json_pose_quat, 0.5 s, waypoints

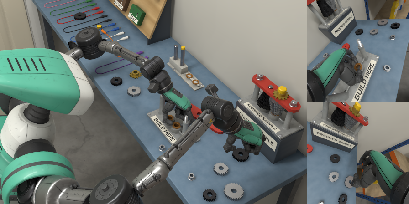R 707 -282 134, -1 0 -100, 99 -13 -1, 24, tips 17 20 107, 16 74 107, 6 44 74, -10 40 66, -21 39 60. L 603 -40 25, -17 -23 -96, -89 45 5, 14, tips 17 -26 107, 18 -65 108, 6 -45 63, -10 -43 56, -22 -42 51. Base. Camera 230 -916 1001, 23 70 -67, 95 -31 1
{"right": {"position": [0.707, -0.282, 0.134], "rotation": [0.004, -0.751, -0.660, 0.003], "gripper": 0.024, "thumb": [0.017, 0.020, 0.107], "index": [0.016, 0.074, 0.107], "middle": [0.006, 0.044, 0.074], "ring": [-0.010, 0.040, 0.066], "little": [-0.021, 0.039, 0.060]}, "left": {"position": [0.603, -0.040, 0.025], "rotation": [0.133, 0.521, -0.842, 0.054], "gripper": 0.014, "thumb": [0.017, -0.026, 0.107], "index": [0.018, -0.065, 0.108], "middle": [0.006, -0.045, 0.063], "ring": [-0.010, -0.043, 0.056], "little": [-0.022, -0.042, 0.051]}, "base": [0.000, 0.000, 0.000]}

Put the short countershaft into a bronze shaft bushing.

{"right": {"little": [-0.022, 0.039, 0.059]}, "left": {"position": [0.603, -0.041, 0.026], "gripper": 0.025, "thumb": [0.016, -0.019, 0.107], "index": [0.016, -0.074, 0.108], "middle": [0.006, -0.044, 0.068], "ring": [-0.010, -0.041, 0.060], "little": [-0.022, -0.041, 0.054]}}
